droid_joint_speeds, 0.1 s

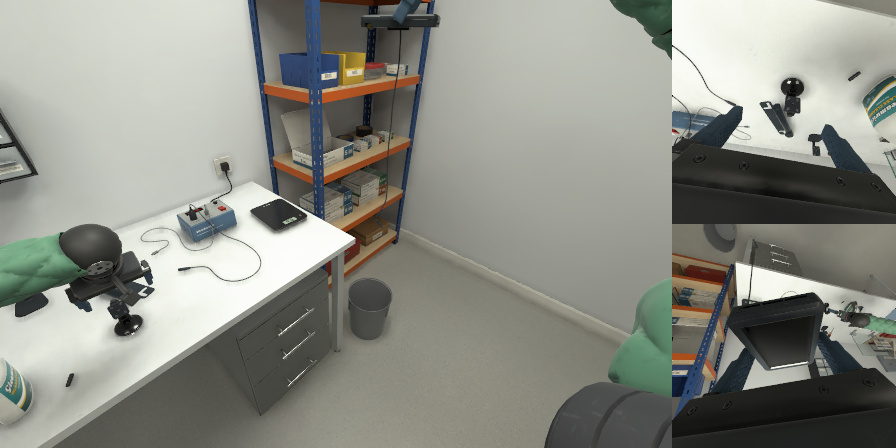R joints 137 69 -99 99 120 -90 -10, 678 -440 1458, 35 38 -86, -74 68 0, 87. L joints 86 48 -95 117 55 -84 89, 771 203 937, 45 16 -88, -29 96 2, 110. Torso joints 656. Base. Camera 142 -41 1434, 75 -36 -56, -44 -90 0

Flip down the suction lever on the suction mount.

[0.00, 0.00, 0.00, 0.00, 0.00, 0.00, -0.01, 0.36, -0.10, 0.06, -0.05, 0.02, -0.29, 0.05, 0.14, 0.00, 0.001, 0.000, 0.000, 0.00]
